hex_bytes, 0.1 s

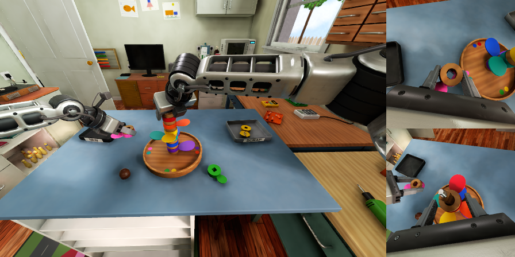R -84 227 398, -34 77 55, 85 0 52, 66. L -268 322 427, 36 77 53, 83 0 -56, 49. Base. Head 8 36. Camera 429, 0 59 81, 100 0 0

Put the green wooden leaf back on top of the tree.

7F980274F8008008006698B686C7827AF7FE85FA06800800800800800
